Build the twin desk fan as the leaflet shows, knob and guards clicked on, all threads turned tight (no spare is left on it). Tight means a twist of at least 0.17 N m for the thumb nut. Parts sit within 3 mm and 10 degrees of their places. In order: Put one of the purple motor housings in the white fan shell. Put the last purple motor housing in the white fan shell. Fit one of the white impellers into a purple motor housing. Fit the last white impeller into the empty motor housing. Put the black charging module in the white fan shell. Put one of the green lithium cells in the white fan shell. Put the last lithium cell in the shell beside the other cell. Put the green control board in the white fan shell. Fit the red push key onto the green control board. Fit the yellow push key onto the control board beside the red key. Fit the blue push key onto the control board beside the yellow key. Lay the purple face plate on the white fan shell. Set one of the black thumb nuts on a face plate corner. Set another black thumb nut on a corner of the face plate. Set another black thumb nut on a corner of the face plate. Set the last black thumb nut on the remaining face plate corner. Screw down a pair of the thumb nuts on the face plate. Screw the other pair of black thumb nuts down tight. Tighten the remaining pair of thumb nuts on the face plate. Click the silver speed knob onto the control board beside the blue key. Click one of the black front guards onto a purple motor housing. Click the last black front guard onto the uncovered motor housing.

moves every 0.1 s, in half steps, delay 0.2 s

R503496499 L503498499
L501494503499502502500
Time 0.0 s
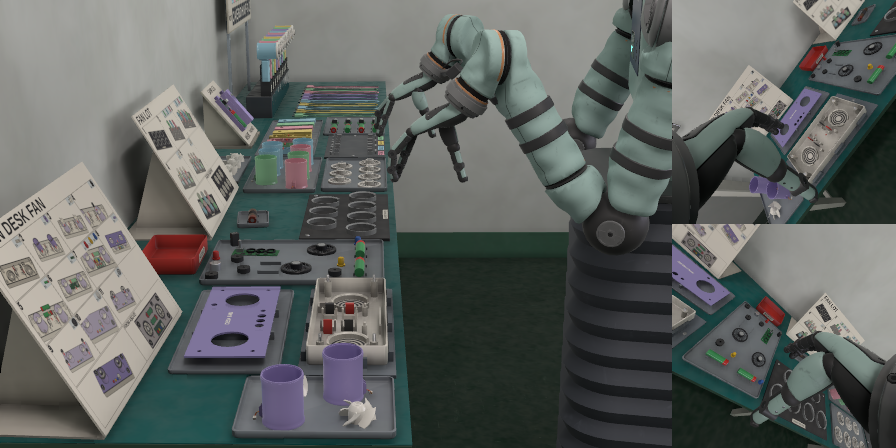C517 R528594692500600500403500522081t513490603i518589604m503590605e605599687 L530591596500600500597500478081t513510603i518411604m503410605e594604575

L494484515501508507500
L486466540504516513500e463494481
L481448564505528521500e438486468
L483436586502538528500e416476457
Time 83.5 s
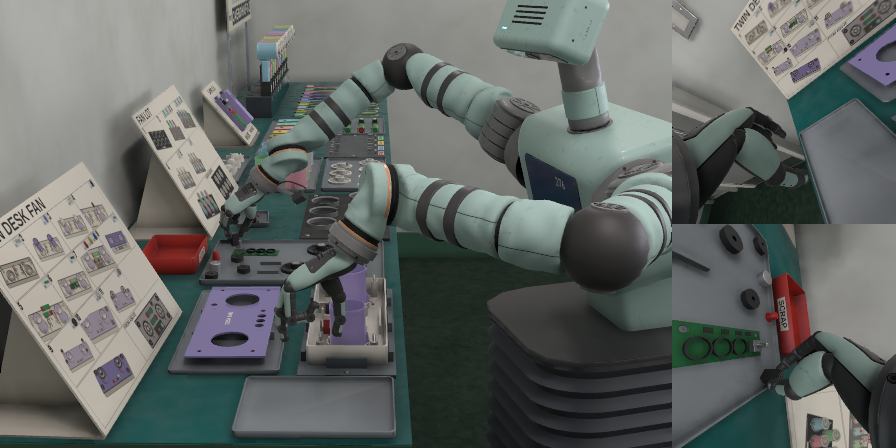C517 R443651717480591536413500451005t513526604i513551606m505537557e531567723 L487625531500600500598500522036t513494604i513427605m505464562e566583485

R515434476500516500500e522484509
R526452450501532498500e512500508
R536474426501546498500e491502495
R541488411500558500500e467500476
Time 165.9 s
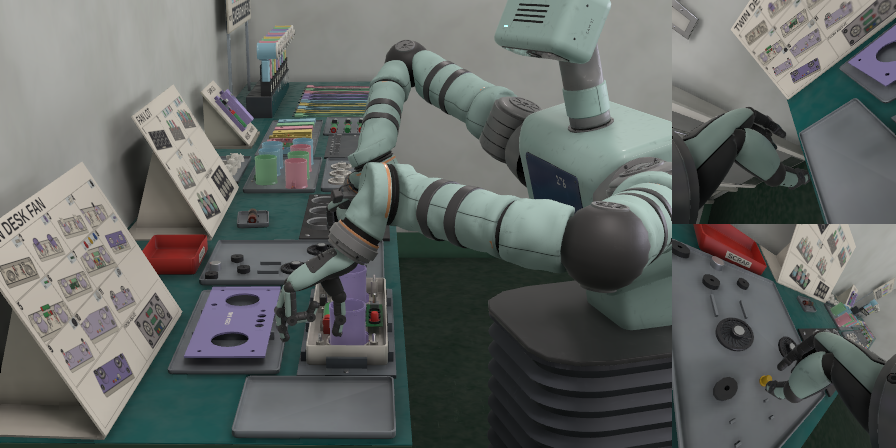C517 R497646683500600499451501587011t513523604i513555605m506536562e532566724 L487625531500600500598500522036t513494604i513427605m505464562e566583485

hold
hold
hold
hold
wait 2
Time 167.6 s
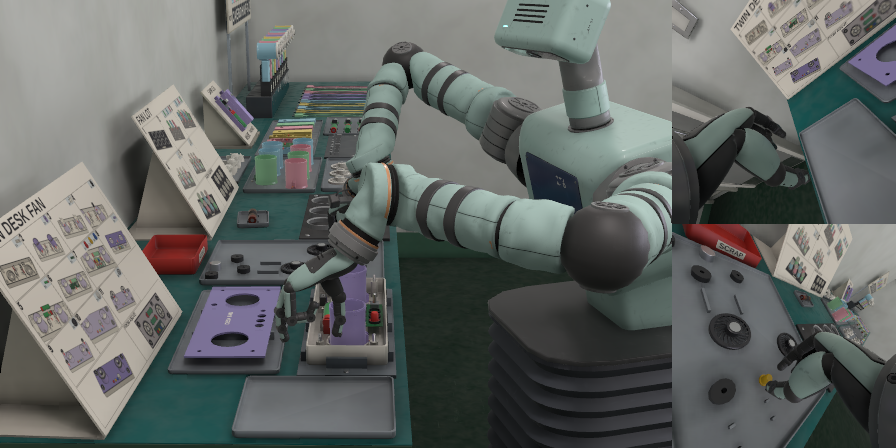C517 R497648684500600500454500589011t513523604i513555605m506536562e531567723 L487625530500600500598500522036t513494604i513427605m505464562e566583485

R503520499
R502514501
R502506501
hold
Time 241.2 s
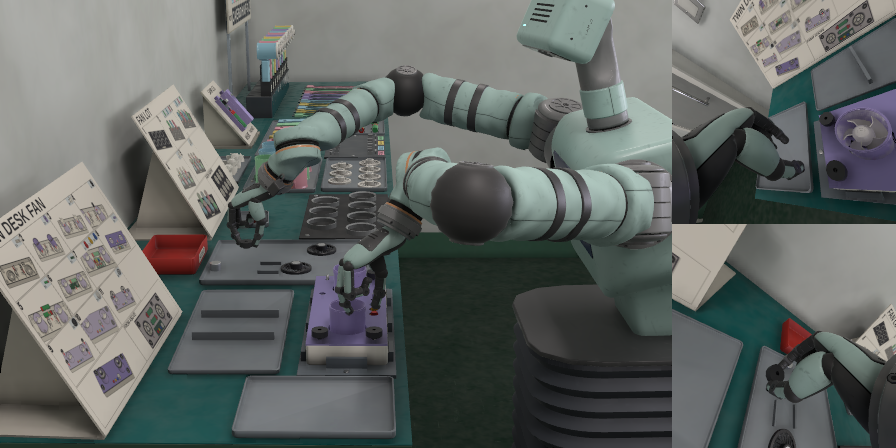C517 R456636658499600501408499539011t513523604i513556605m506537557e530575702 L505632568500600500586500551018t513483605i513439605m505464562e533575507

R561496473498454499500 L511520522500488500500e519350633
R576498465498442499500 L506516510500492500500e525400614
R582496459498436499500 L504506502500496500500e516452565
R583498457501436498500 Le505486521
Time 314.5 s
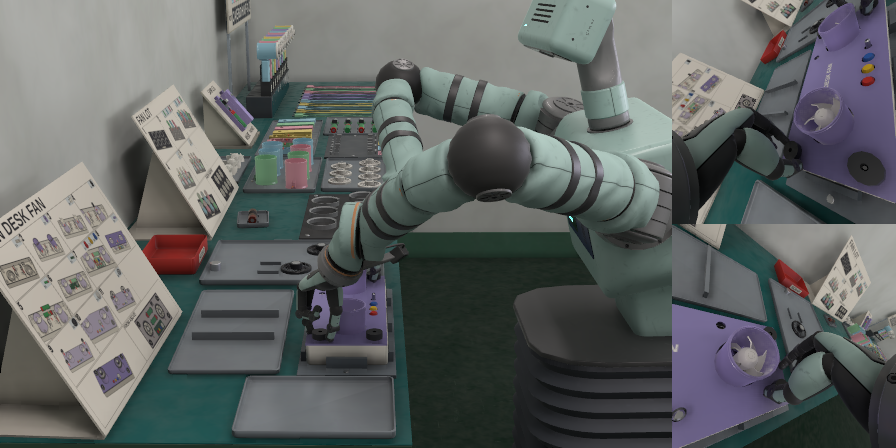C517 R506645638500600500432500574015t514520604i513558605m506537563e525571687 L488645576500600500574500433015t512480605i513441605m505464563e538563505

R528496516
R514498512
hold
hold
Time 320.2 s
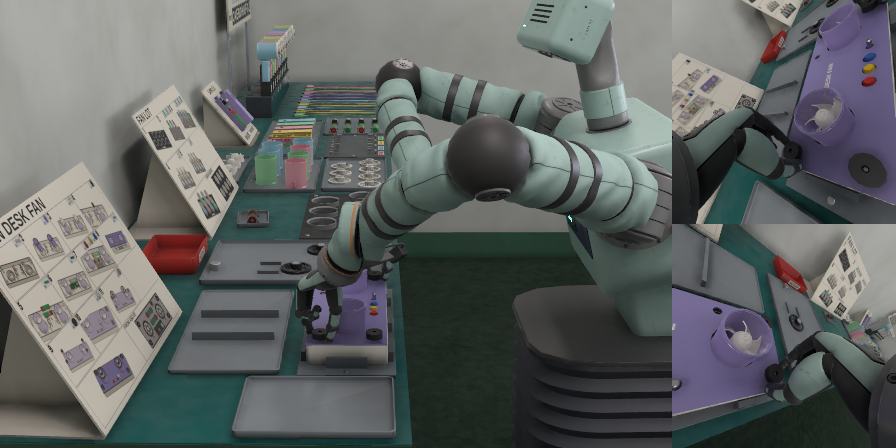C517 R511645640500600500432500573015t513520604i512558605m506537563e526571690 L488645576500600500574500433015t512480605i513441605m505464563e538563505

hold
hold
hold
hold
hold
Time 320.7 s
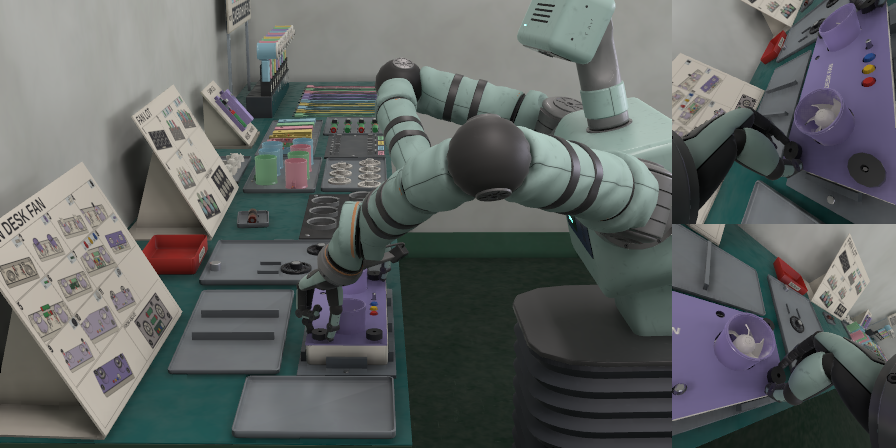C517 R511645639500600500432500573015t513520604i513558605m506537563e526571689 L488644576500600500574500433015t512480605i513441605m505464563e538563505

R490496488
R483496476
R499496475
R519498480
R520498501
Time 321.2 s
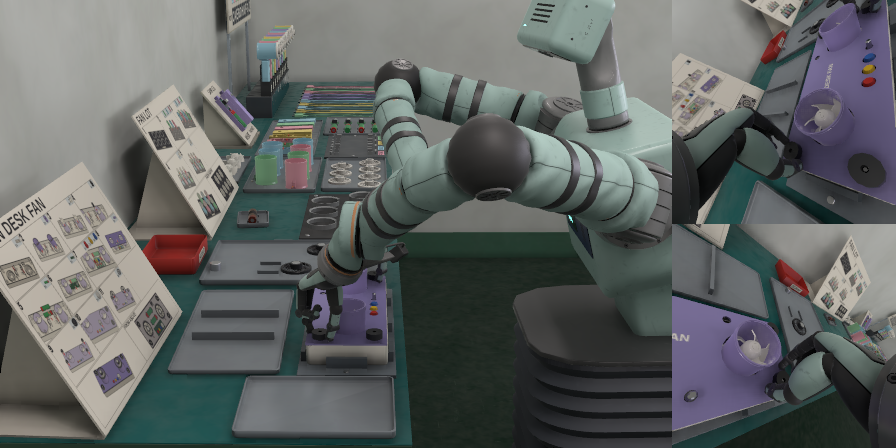C517 R509645637500600500432500573015t513520604i513558605m506537563e525571687 L488644576500600500574500433015t512480605i513441605m505464563e538563505

R512498520
R515498528
R524498528
R533498524
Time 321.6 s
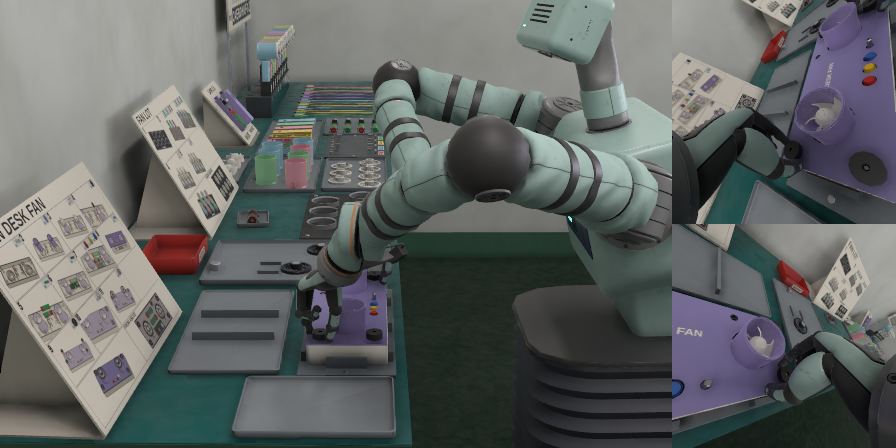C517 R511645636499600500431500573015t513520604i515558605m506537563e525570687 L488645576500600501574500433015t512480605i513441605m505464563e539563505

R532496521i497496499
R501496530i499493499
R470498536
R471500517i500499500
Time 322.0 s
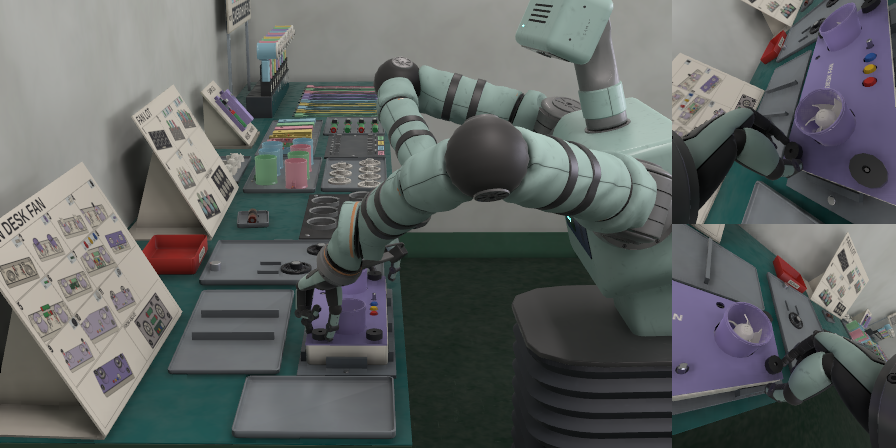C517 R516644641500600500432500573016t513520604i512560605m506537563e527570691 L489644577500600500574500433015t512480605i513441605m505464563e539563505

R486500488
R489498477
R486496479t503500501
R477496484t506500501
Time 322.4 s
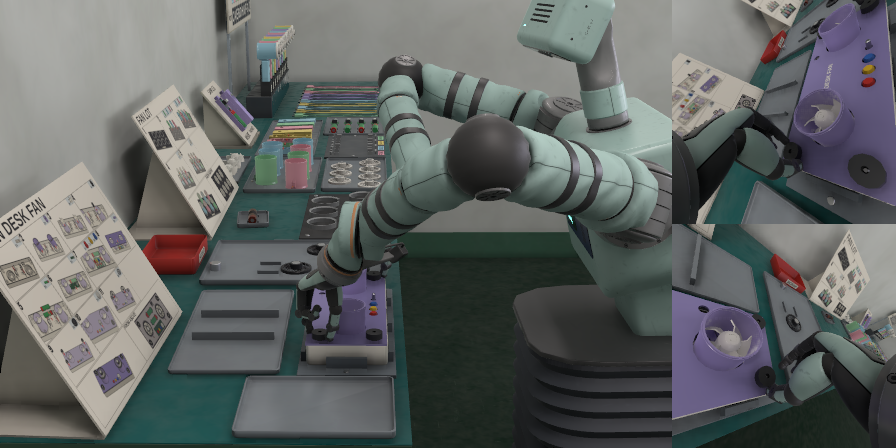C517 R511645643500600500432500573015t510520604i512558605m506537563e527570692 L488644576500600500574500433015t512480605i513441605m505464563e538563506

R477496484t508501501
R500496469t513503501
R524496454t517505502
R527498478t515505500
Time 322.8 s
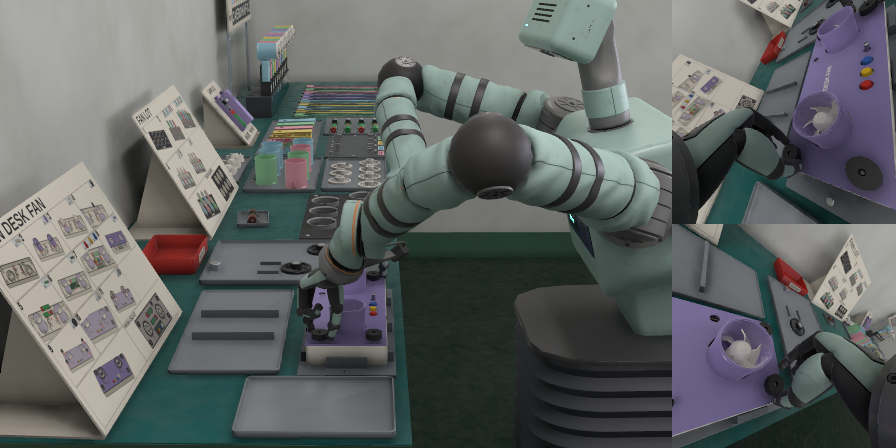C517 R508645640500600500432500573018t498517603i512558605m506537563e526570687 L489644577500600500574500433015t512480605i513441605m505464563e538563506

R519496512t504501500e502508514
R518496527t499499500
R524498528t496499500
R534498522i499498500
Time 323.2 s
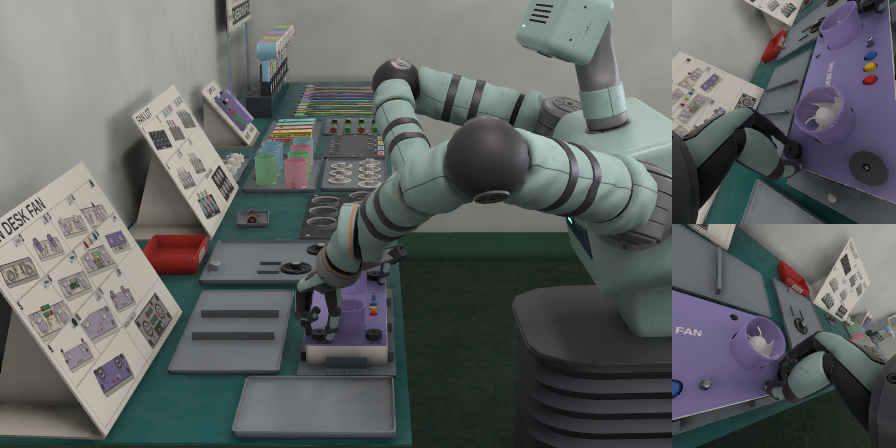C517 R511645635500600500432500573014t516521604i513560605m506537563e525570686 L488645576500600501574500433015t512480605i513441605m505464563e538563505

R529496517i499494499
R498498526i500493499
R470500536
R470498519i499500500
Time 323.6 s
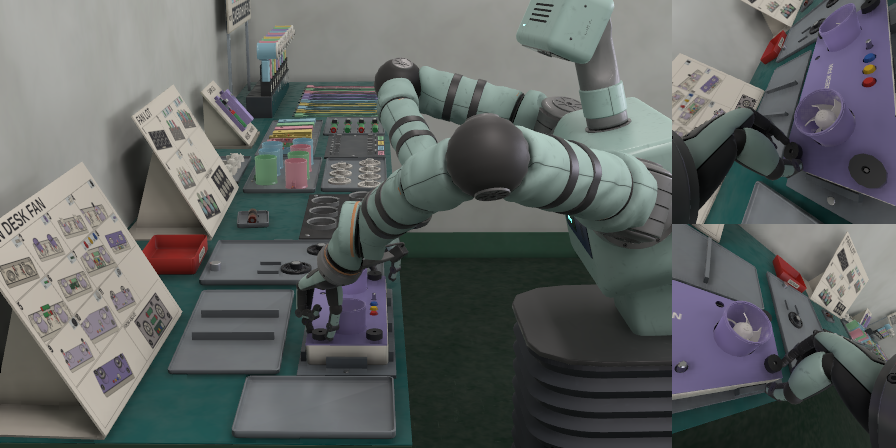C517 R516645640500600500432500573015t513521604i513559605m506537563e527570691 L489644576500600500574500433015t512480605i513441605m505464563e539563505

R485498490i500501500
R489496477t501500500
R485496477t504500500i500501500
R478496482
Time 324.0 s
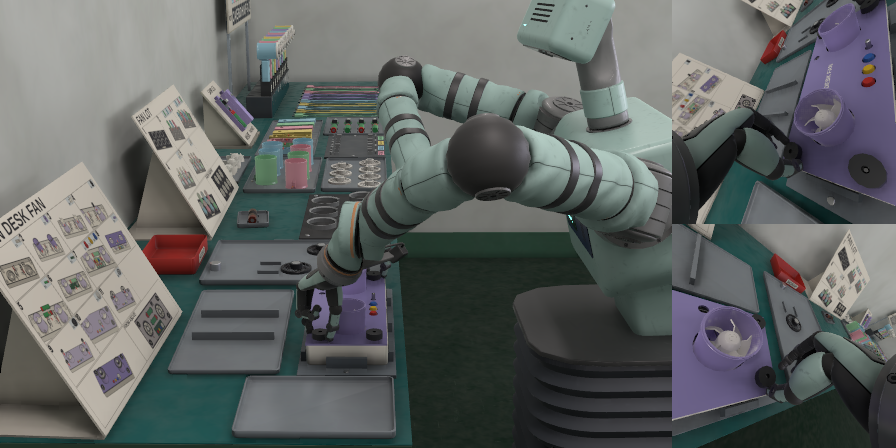C517 R511645643500600500432500573015t509520604i512558605m506537563e527570692 L488644576500600500574500433015t512480605i513441605m505464563e538563506

R477496484t508501501
R500496469t513503501
R525496456t517506501
R528498481t512505500
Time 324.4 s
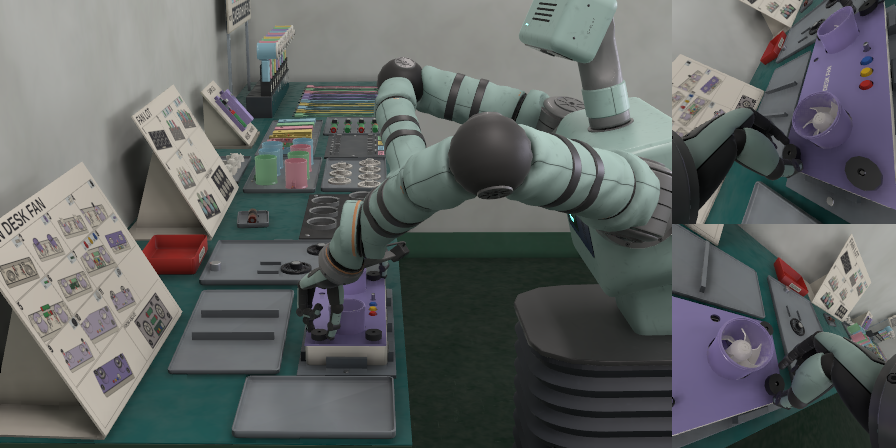C517 R508645639500600500432500573020t501515604i513558605m506537563e525571687 L489644577500600500574500433015t512480605i513441605m505464563e538563506

R519496512t503501500
R518496527t499499500
R524498528t497499500
R532498521i499498500
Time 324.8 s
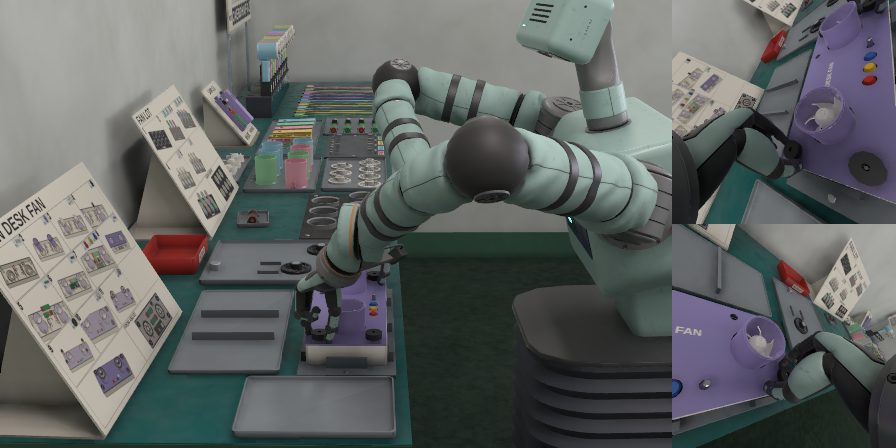C517 R511645635500600500432500573015t516521604i513560605m506537563e525570685 L488645576500600501574500433015t512480605i513441605m505464563e538563505

R531496514i499494499
R514496516i499493499
R493498519i499494499
R476500503i500499500e500510513
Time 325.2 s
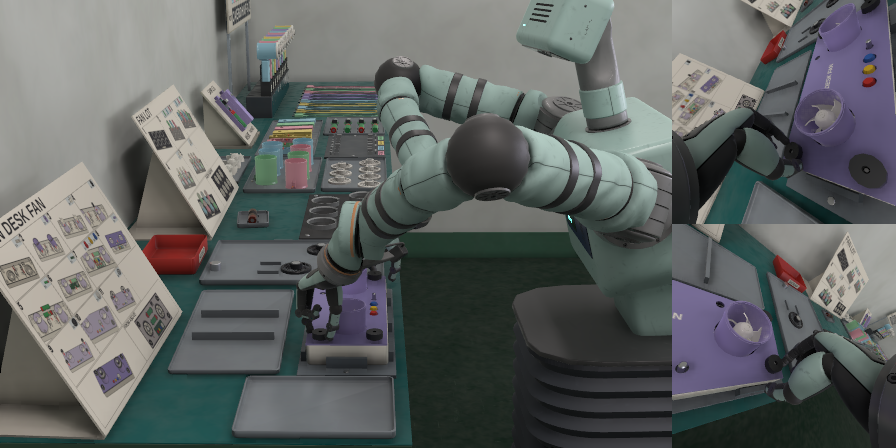C517 R516645640500600500432500573016t513520604i513561606m506537563e526570688 L489644577500600500574500433015t512480605i513441605m505464563e539563505

R472498488i500501500
R484498487
R496496494
Ri500501500
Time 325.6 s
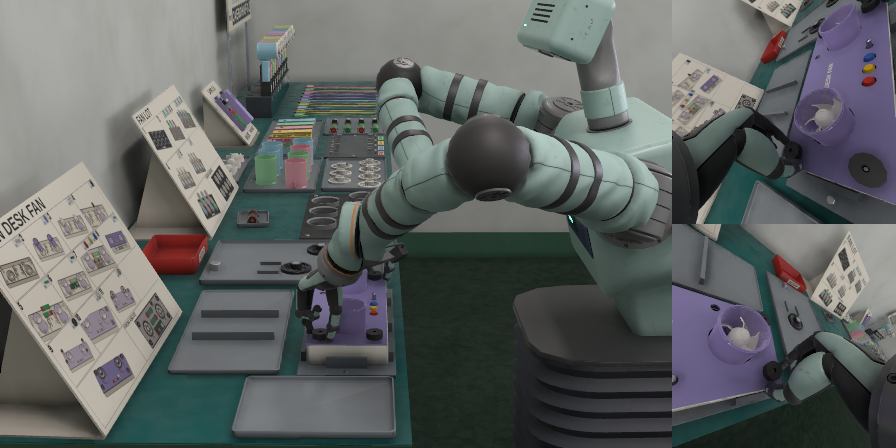C517 R511645640500600500432500573015t513520604i512557605m506537563e526571689 L488645576500600500574500433015t512480605i513441605m505464563e538563505

hold
hold
hold
hold
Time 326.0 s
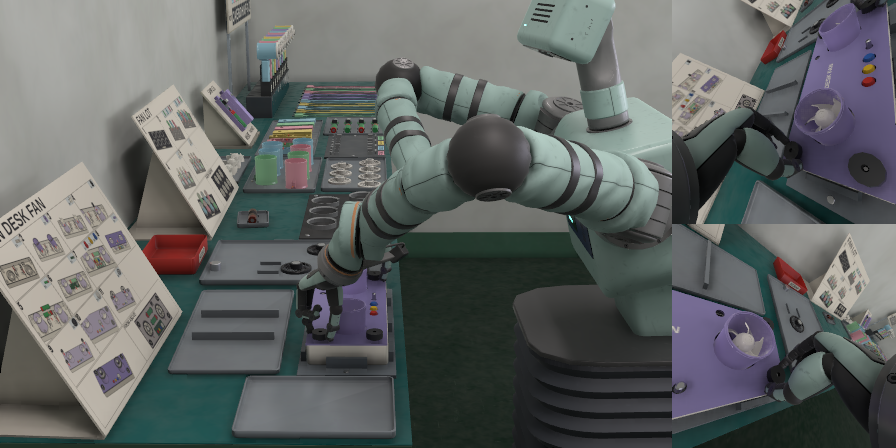C517 R511645639500600500432500573015t513520604i513558605m506537563e526571689 L488644576500600500574500433015t512480605i513441605m505464563e538563505

R490496488
R481496475
R498496474
R519496480
R520496501
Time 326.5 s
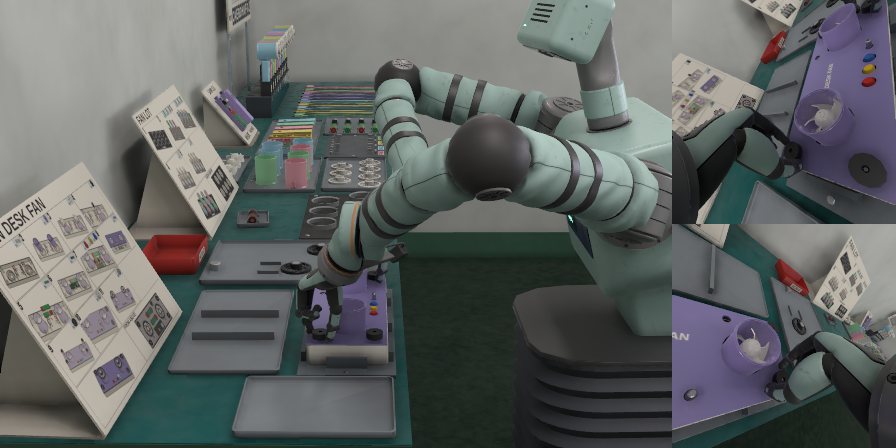C517 R509645637500600500432500573015t513520604i513559605m506537563e525571686 L488644576500600500574500433015t512480605i513441605m505464563e538563505

R512498520
R515498528
R524498528
R535498524i497500500
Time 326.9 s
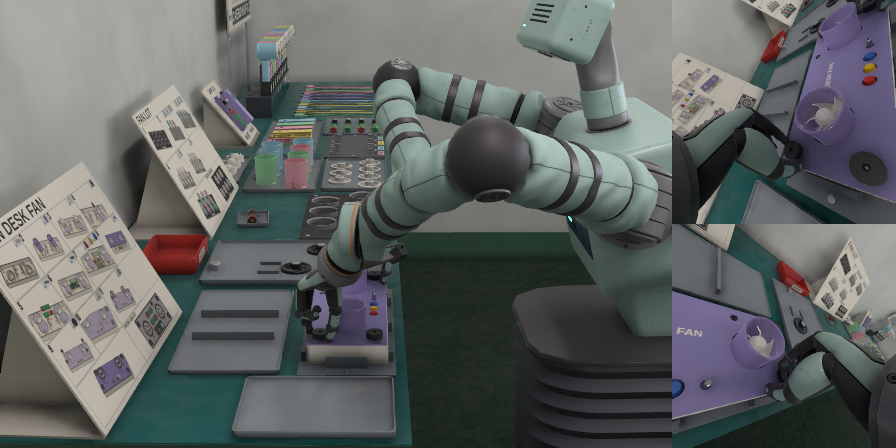C517 R511644635500600500432500573015t513520604i514559605m506537563e525570685 L488645576500600501574500433015t512480605i513441605m505464563e539563505

R532498521i497495500
R501498530i499493499
R469498538i500496500
R469500516i501499500
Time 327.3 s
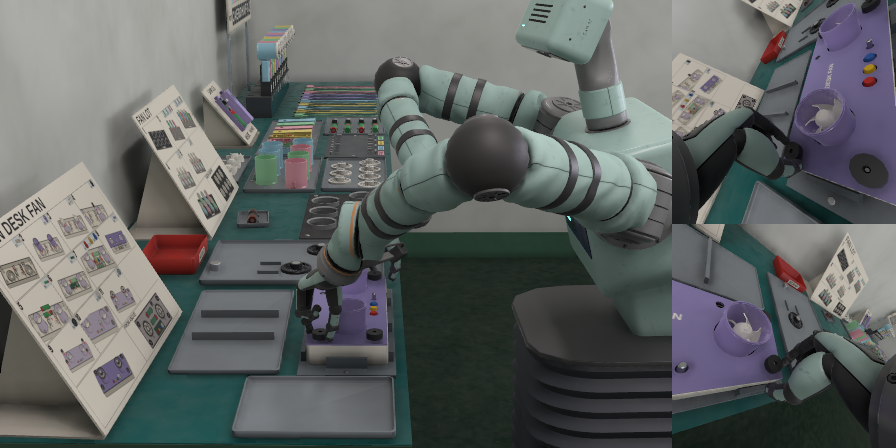C517 R516644641499600500432500573016t513520604i512560606m506537563e527570691 L489644577500600500574500433015t512480605i513441605m505464563e539563505

R486498488i500501500
R489496477i500501500
R484496478
R477496484t506500501
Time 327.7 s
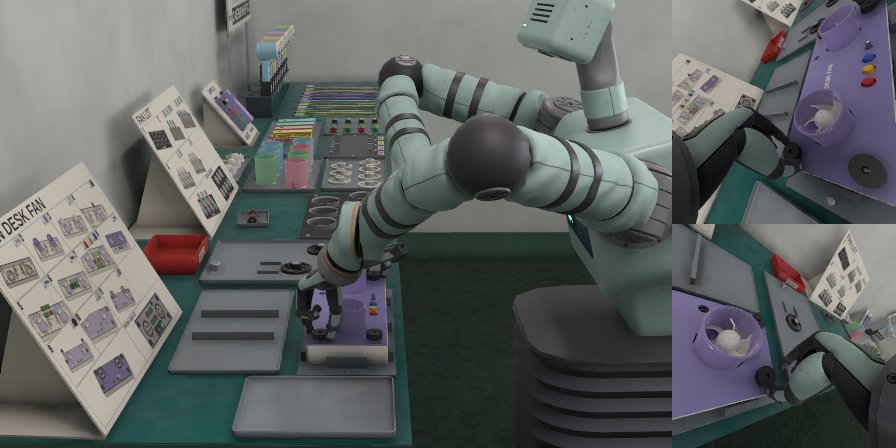C517 R511645643500600500432500573015t510520604i513558605m506537563e527570692 L488644576500600500574500433015t512480605i513441605m505464563e538563506

R477496484t508501501
R500496469t512504501
R525496455t517506502e487510464
R527498478t515505500
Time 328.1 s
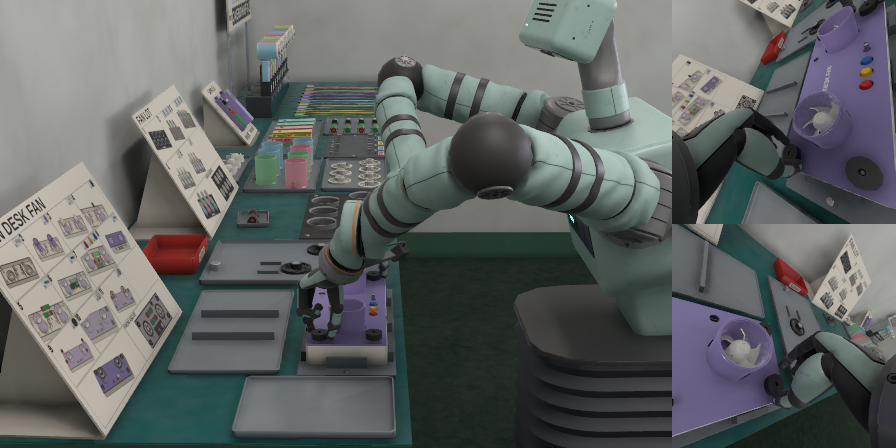C517 R508645640500600500432500573019t498516603i512559605m506537563e526570687 L489644577500600500574500433015t512480605i513441605m505464563e538563506

R517498511t504501500
R518496527t498499500
R524498528i499498499
R534498522i498498499
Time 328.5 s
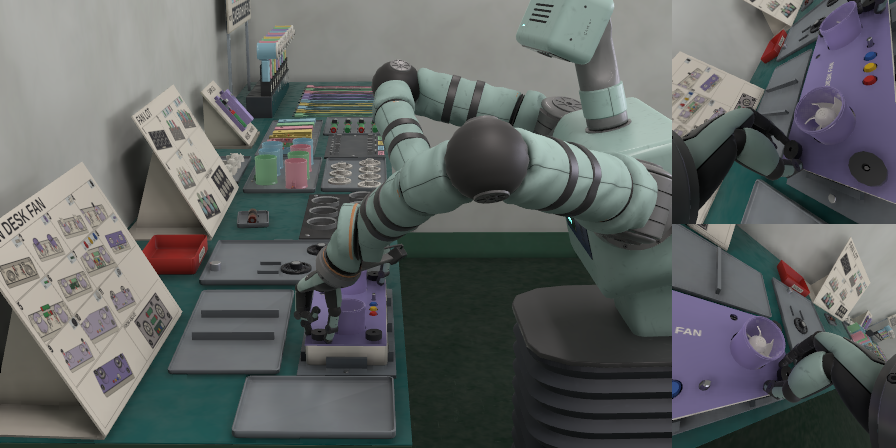C517 R511645636499600500432500573014t516521604i514560606m506537563e525570687 L488645576500600501574500433015t512480605i513441605m505464563e539563505

R528496515i499494499
R498496526i500494499
R469498538
R470500519i500500501
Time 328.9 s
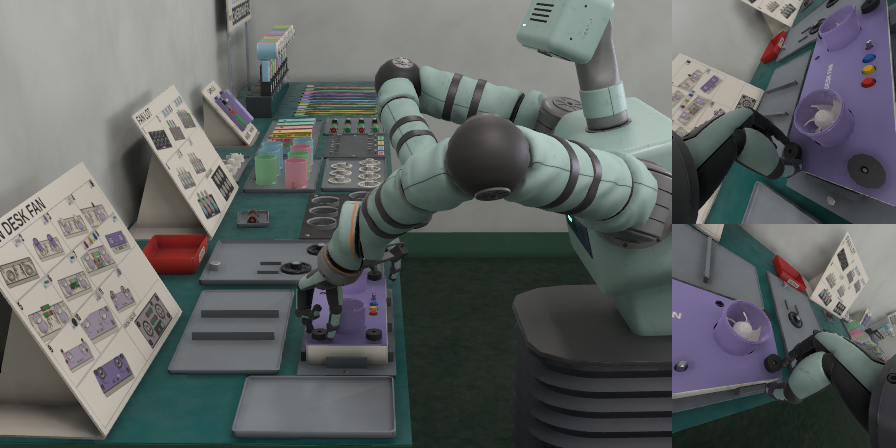C517 R516645640500600500432500573015t513520605i513559605m506537563e527570691 L489644576500600500574500433015t512480605i513441605m505464563e539563505

R487498491i500501501
R489496477
R485496477t503500500
R478496482
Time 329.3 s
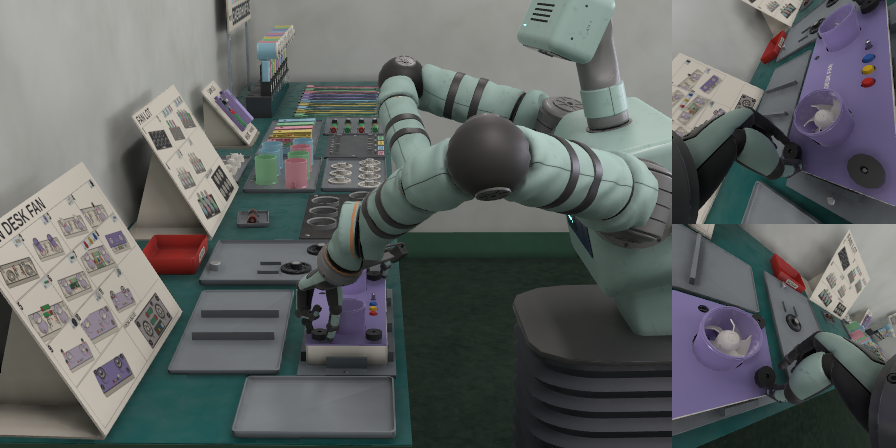C517 R511645643500600500432500573015t510520605i513558606m506537563e527570692 L488644576500600500574500433015t512480605i513441605m505464563e538563506

R475496487t508501501
R486496479t513503501
R502496474t517506501
R517496489t518508501
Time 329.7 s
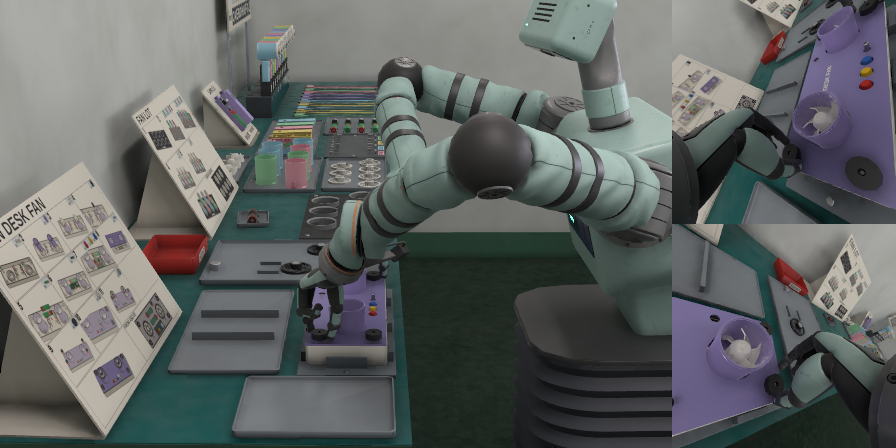C517 R508645640501600500432500573020t497516603i513558606m506537563e526570689 L489644577500600500574500433015t512480605i513441605m505464563e538563506

R528498512t509505500
R523496516t501500500
R512496511t498498500
Rt497498500
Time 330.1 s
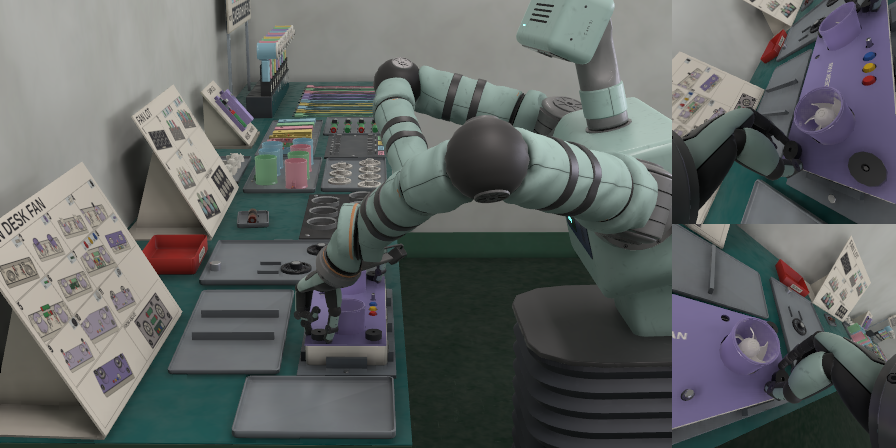C517 R511645639500600500432500573013t516522604i513558606m506537563e526570689 L488645576500600501574500433015t512480605i513441605m505464563e538563505

Rt498499500
hold
hold
hold
